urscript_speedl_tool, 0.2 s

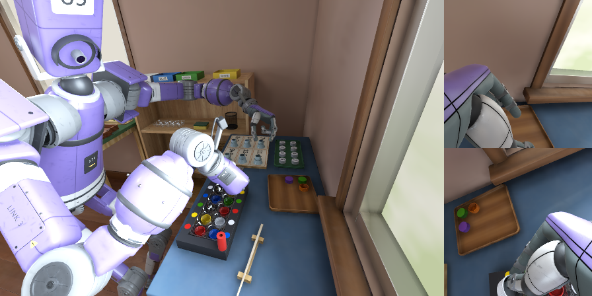R 12 340 476, 3 56 83, 68 60 -42, 0, tips 15 40 124, 16 52 126, 6 44 66, -10 41 59. L 123 304 637, -19 67 -72, -97 0 25, 22, tips 15 -21 124, 15 -73 125, 6 -43 74, -10 -40 66. Base. Camera 492, -4 46 89, 100 8 0

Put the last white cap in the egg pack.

speedl(in_tool([-0.022, -0.037, 0.085, -0.50, -0.80, -0.48]), a=5) # right
rq_move(255) # right
set_thumb([0.000, 0.000, 0.000]) # right
set_index([0.000, 0.000, 0.000]) # right
set_middle([0.000, 0.000, 0.000]) # right
set_ring([0.000, 0.000, 0.000]) # right
speedl(in_tool([-0.162, -0.051, -0.151, -0.02, -1.09, -0.02]), a=5) # left
rq_move(198) # left
set_thumb([0.000, 0.000, 0.000]) # left
set_index([0.000, 0.000, 0.000]) # left
set_middle([0.000, 0.000, 0.000]) # left
set_ring([0.000, 0.000, 0.000]) # left
set_base([0.000, 0.000, 0.00])
